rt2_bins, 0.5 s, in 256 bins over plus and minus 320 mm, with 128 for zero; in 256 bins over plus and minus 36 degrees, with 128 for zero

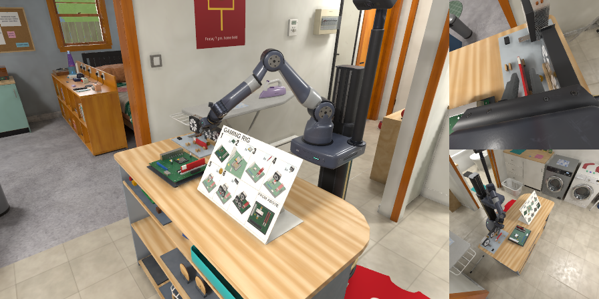R 495 -438 110, 1 -71 -70, -100 0 -2, 26. Base. Camera 1287 820 666, -54 -73 -42, -80 60 -2

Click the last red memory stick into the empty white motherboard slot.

0 133 120 108 127 131 126 196 128 128 128
